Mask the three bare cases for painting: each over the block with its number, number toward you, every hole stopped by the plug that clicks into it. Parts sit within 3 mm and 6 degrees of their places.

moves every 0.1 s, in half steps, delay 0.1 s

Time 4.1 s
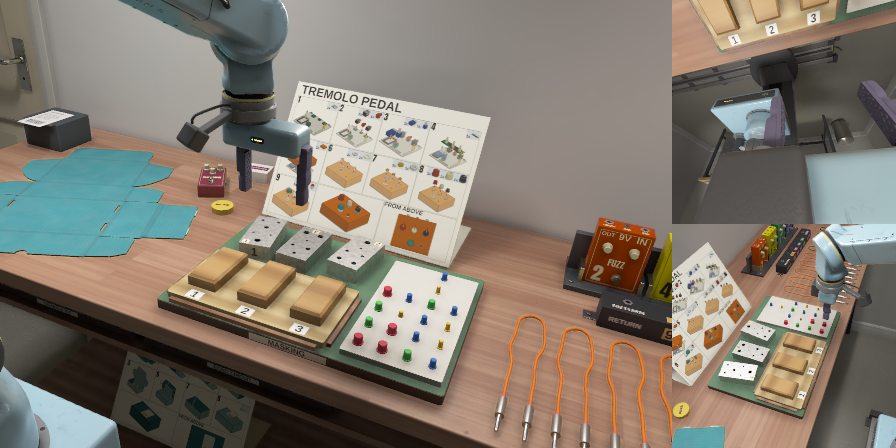C528 R479580420500600499592500461072e418500373

hold
B500496500
B500486500
B500473500
B500460500
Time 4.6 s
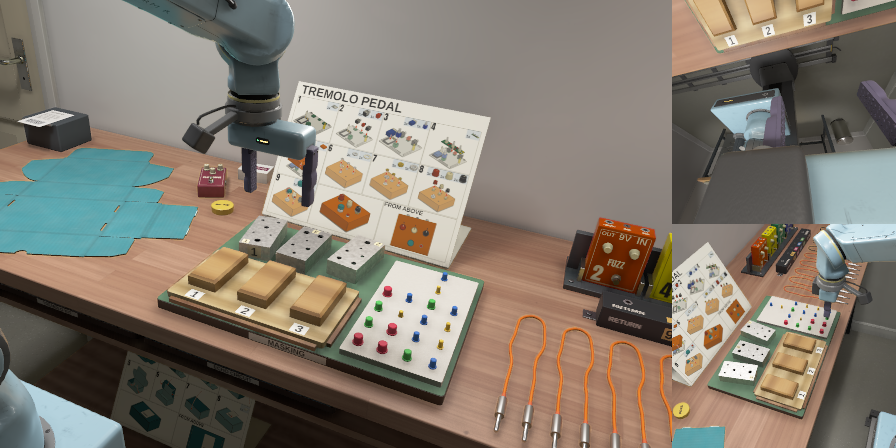C528 R482580419500600499592500461072e421500372

B500450500
B500444500
B500442499
B500443499
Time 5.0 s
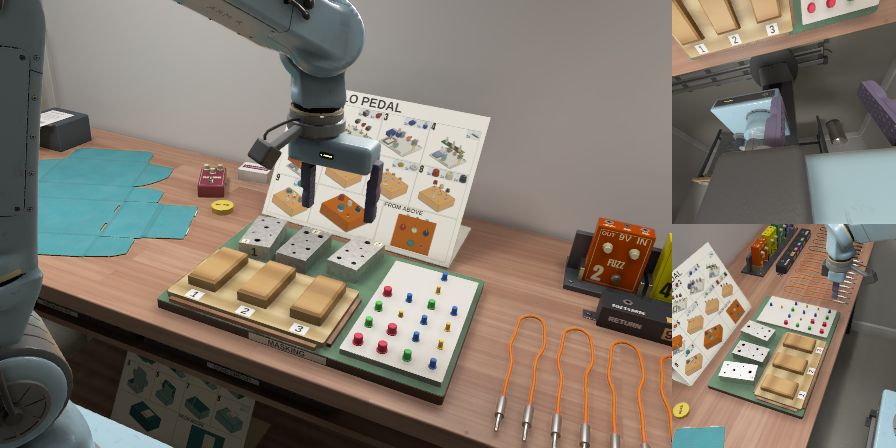C528 R503580410500600499592500461072e440500364

B500447500
B500454500
B500464500
B500477500
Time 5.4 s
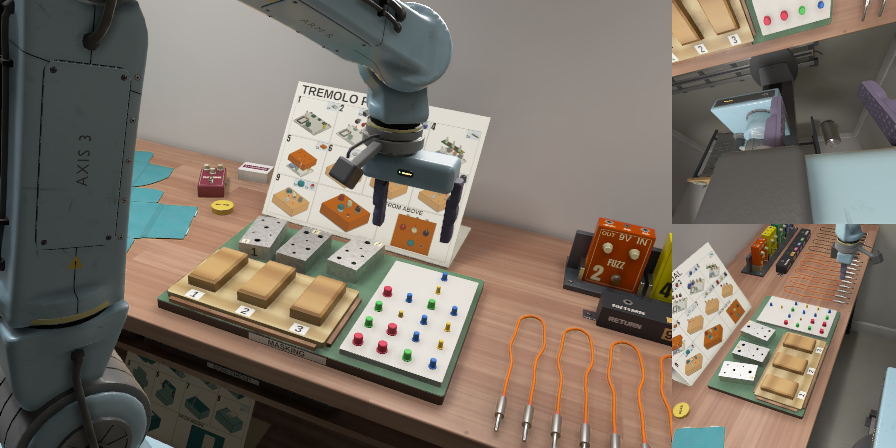C528 R524580401500600499592500461072e461500354

B500491500
hold
hold
hold
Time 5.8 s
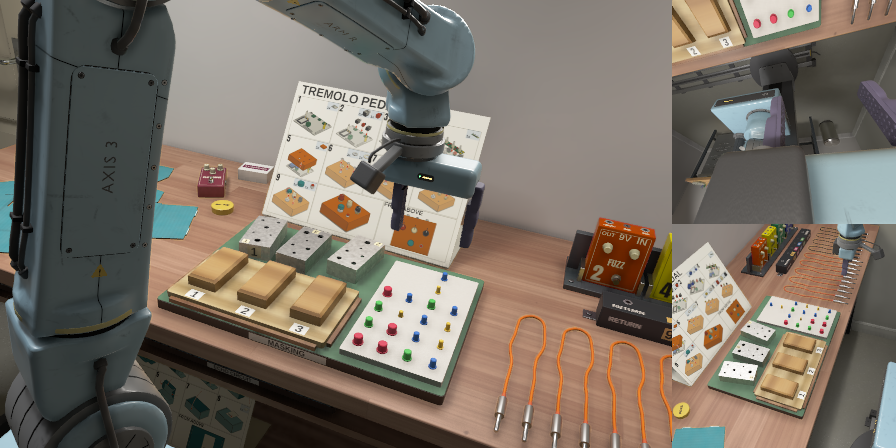C528 R527580400500600499592500461072e467500352

hold
hold
R493508514500500500497
R486516531
R478526550
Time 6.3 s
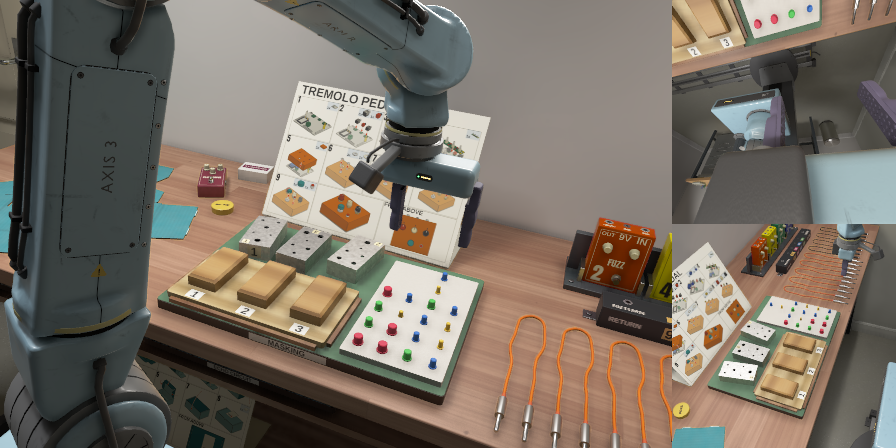C528 R527581401500600499592500461071e467500353

R469534563
R462542576500502500500
R458546585
R459548588
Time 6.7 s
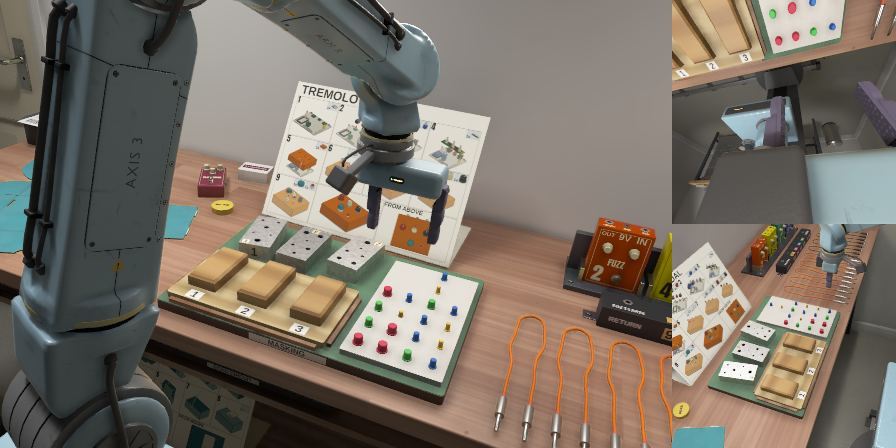C528 R520588414500600499592500461069e471502359

R458548590
R458550590502502501500
R458548590
R457546587
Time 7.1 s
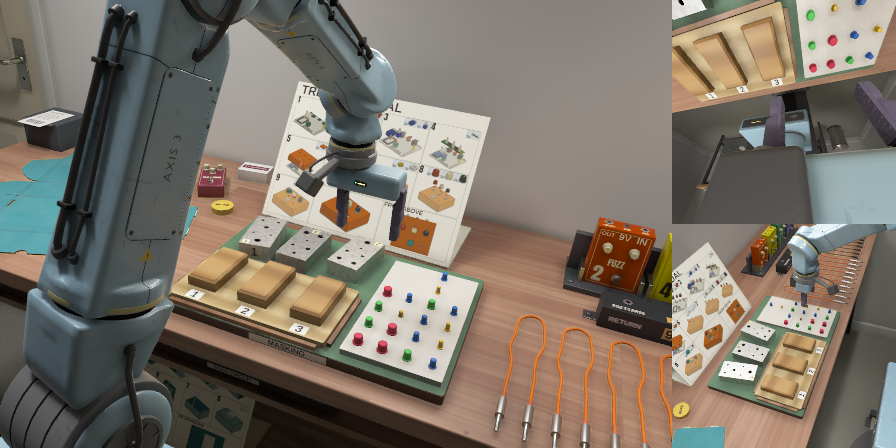C528 R511599434500600499592500460069e475506373

R458548590
R458548590
R458548590
R457548587501502498500
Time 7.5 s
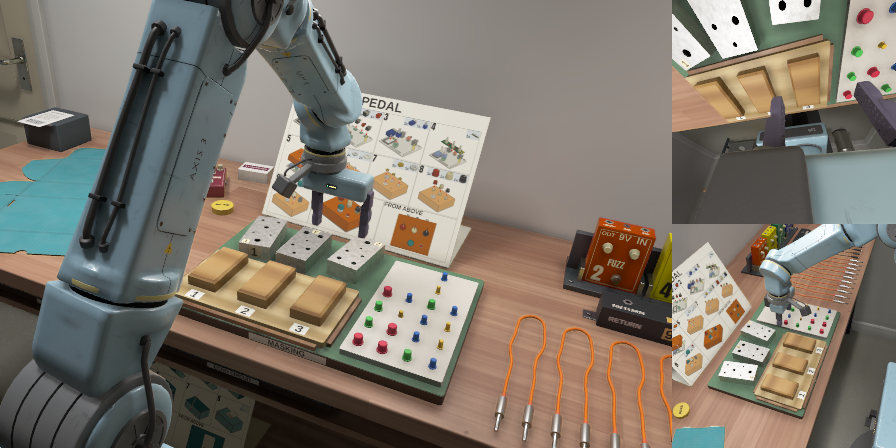C528 R501610454500600499592500460069e477514389

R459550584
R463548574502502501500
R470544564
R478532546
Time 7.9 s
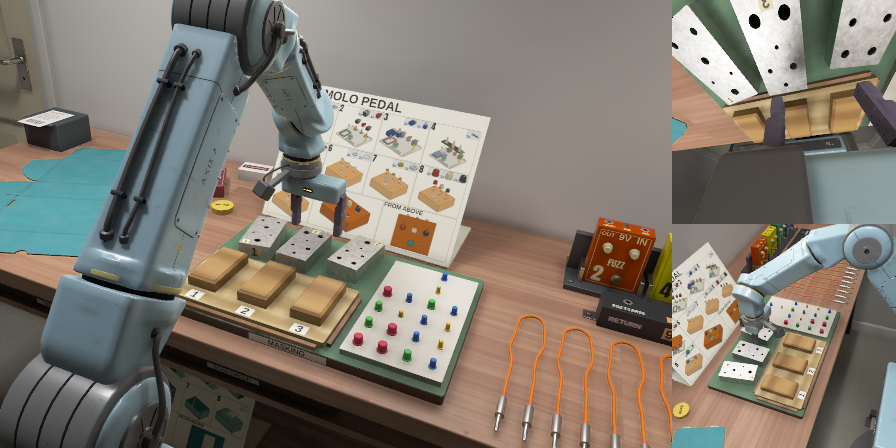C528 R492621472500600499591500459069e476524405

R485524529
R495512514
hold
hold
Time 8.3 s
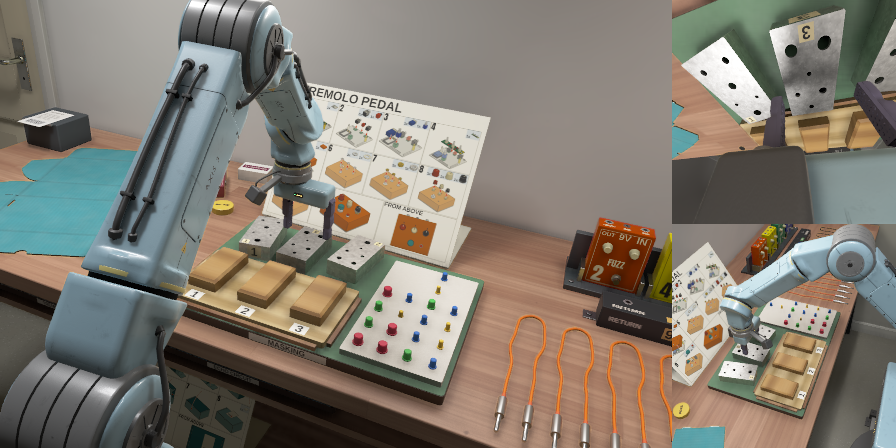C528 R489626479500600500591500459069e475530412

hold
hold
R508504506
R515510513500498500500
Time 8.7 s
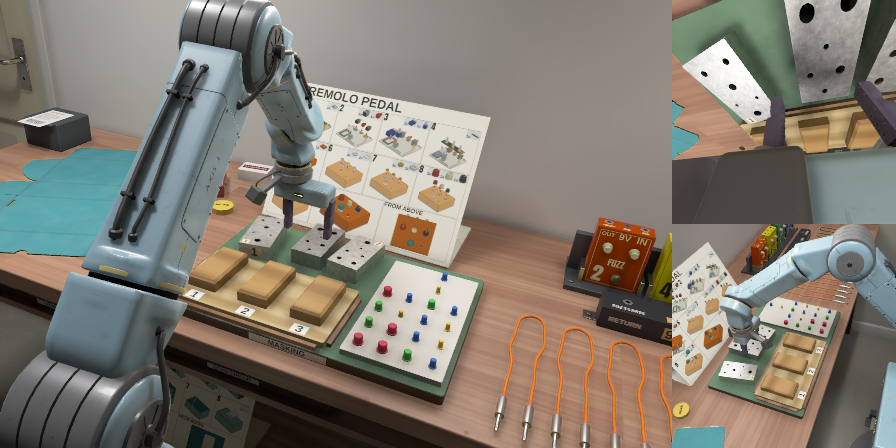C528 R489626479500600500591500459069e475530412

R520512516
R518512512
R510518507
R503524502
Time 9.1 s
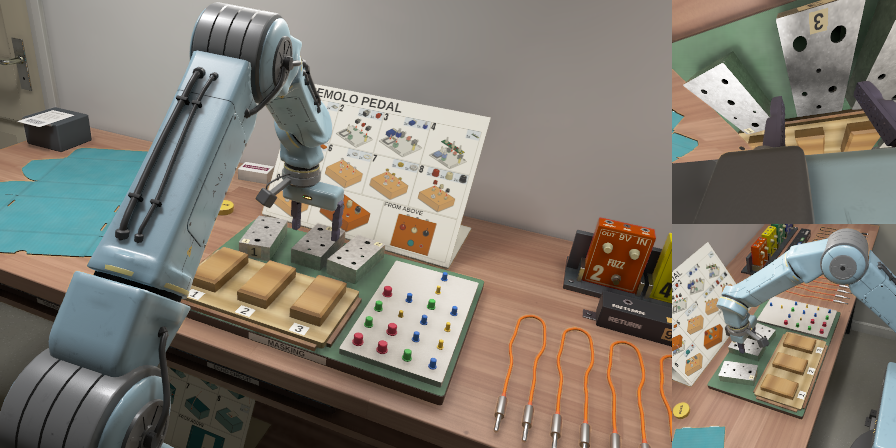C528 R493629482500600500591500459069e478534414

R499528502
R500530500
R503522499
R507510497
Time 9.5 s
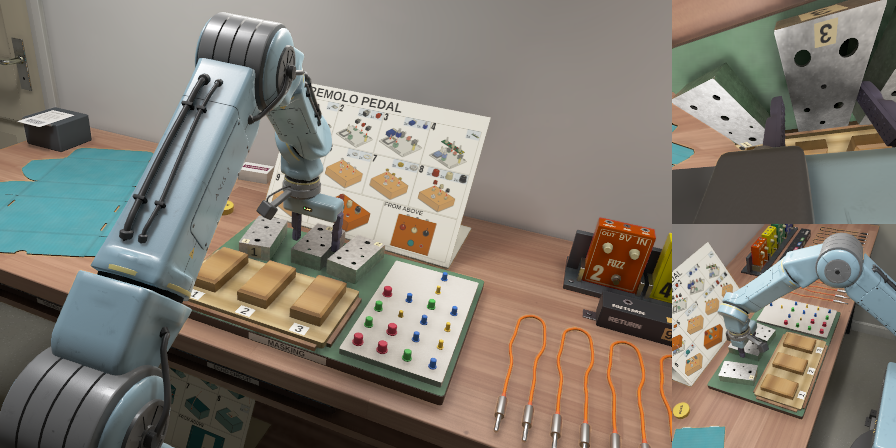C528 R493635483500600500591500460069e478536416

hold
hold
R500500500500500500481
hold
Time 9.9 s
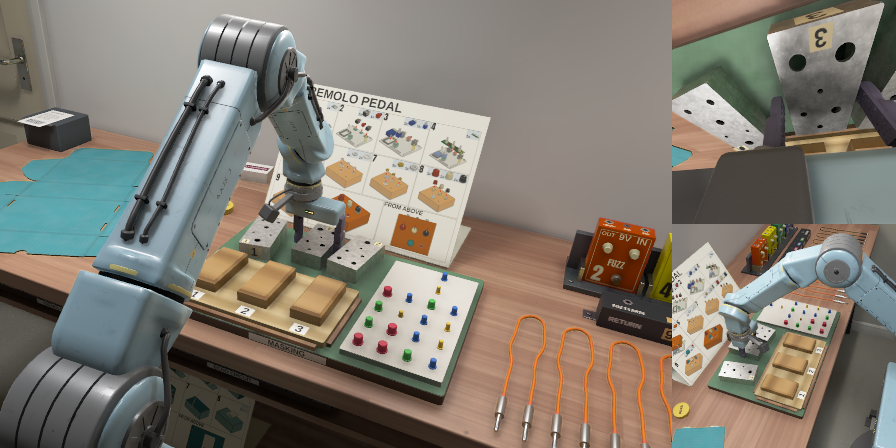C528 R494636482500600500591500459069e479537417

hold
hold
hold
hold
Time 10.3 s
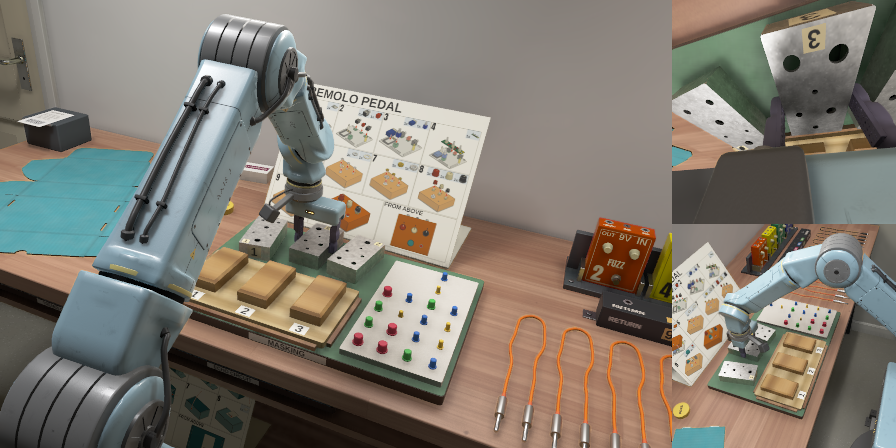C528 R494636482500600500591500459060e479537417

hold
hold
hold
R500488500
R500472500
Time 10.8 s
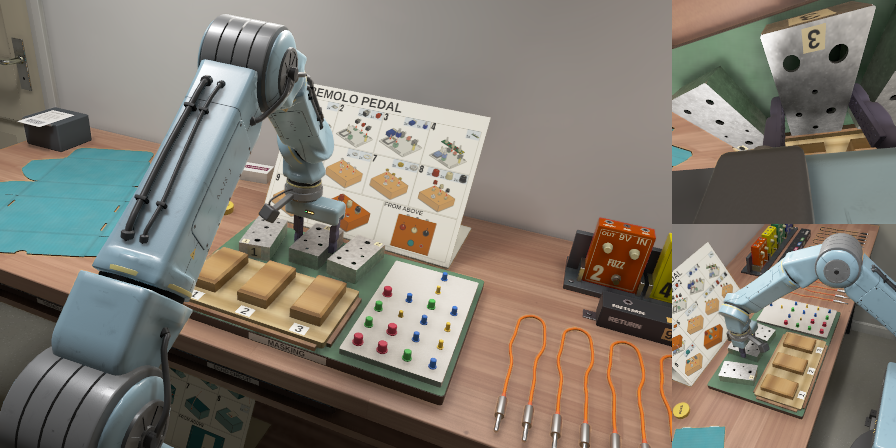C528 R494636482500600500591500459059e479537417

R500454500
R501446496500506500500
R505456482500532500500
R510474468500560500500
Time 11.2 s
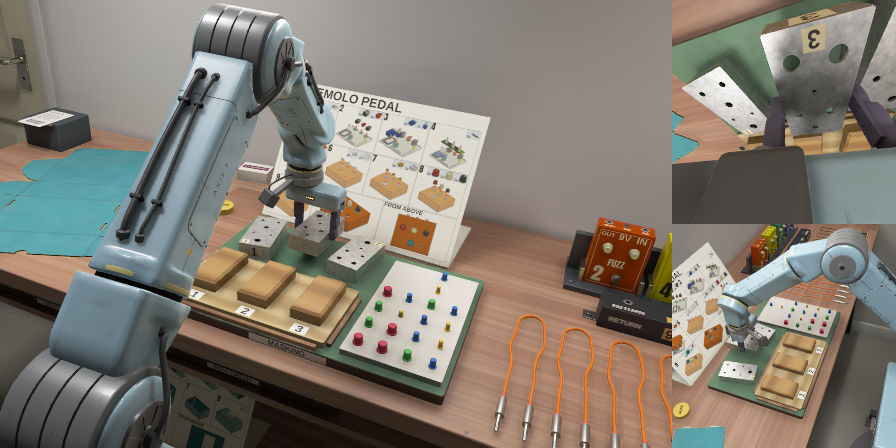C528 R494627482500600500591500458059e478533413

R513488460499574502500
R514492459499576502500
R515494457498576499500
R515498457498576499500
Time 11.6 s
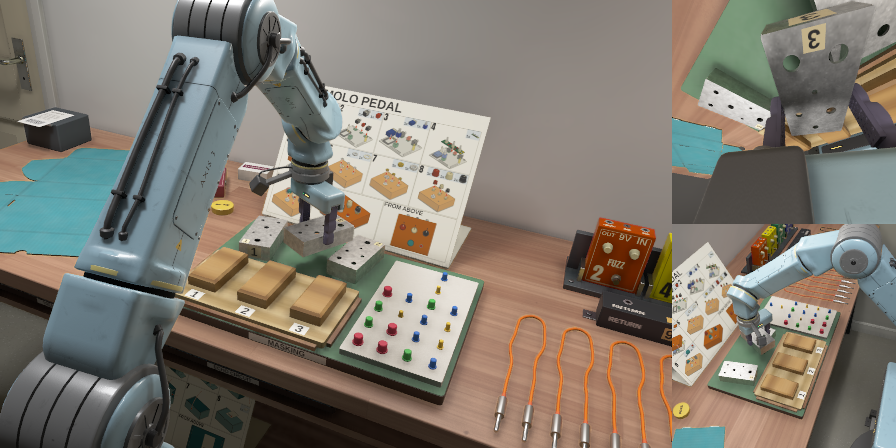C528 R497623474500600500557501418059e474527409

R514500459499576502500
R515500457499576502500
R515498457500576500500
R513500456500576500500
